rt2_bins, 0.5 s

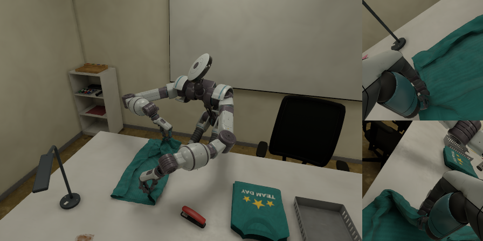R 565 -25 142, 0 0 -100, -15 99 0, 0, tips 21 53 151, 28 69 154, 7 66 152. L 978 186 89, 0 0 -100, -46 89 0, 0, tips 23 -52 152, 30 -69 155, 6 -65 153. Base. Camera 1619 847 1051, -72 -50 -49, -58 82 1

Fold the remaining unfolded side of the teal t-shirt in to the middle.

0 142 94 93 128 128 95 255 128 128 128 128 128 128 128 128 128 133 112 109 128 128 128 255 128 128 128 128 128 128 128 128 128 128 128 128
